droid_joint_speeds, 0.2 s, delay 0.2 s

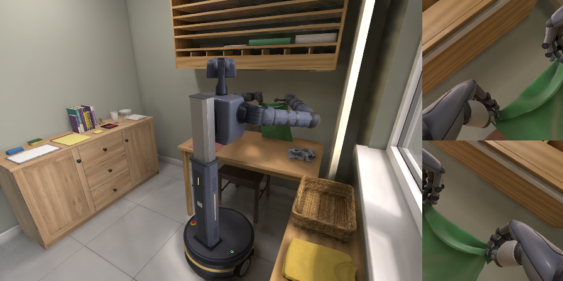R joints 78 42 -73 94 34 -26 47, 712 -94 391, 60 35 -72, 63 36 69, 1, tips 15 43 124, 21 62 125, 4 56 129, -13 50 121, -28 52 109. L joints 80 33 -79 110 5 -81 80, 662 100 392, 69 5 -72, -72 -5 -69, 0, tips 13 -38 125, 21 -52 126, 4 -51 126, -13 -47 122, -28 -49 109. Torso joints 683. Base. Camera -895 -838 788, 66 65 -39, 69 -72 -3

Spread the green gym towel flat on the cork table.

[-0.03, -0.13, 0.20, -0.02, -0.25, -0.01, 0.14, 1.00, 0.000, 0.000, 0.000, 0.000, 0.000, 0.000, 0.000, 0.000, 0.000, 0.000, 0.000, 0.000, 0.000, 0.000, 0.000, 0.14, 0.14, -0.01, 0.06, -0.09, 0.09, 0.04, 1.00, 0.000, 0.000, 0.000, 0.000, 0.000, 0.000, 0.000, 0.000, 0.000, 0.000, 0.000, 0.000, 0.000, 0.000, 0.000, 0.007, 0.000, 0.000, 0.00]
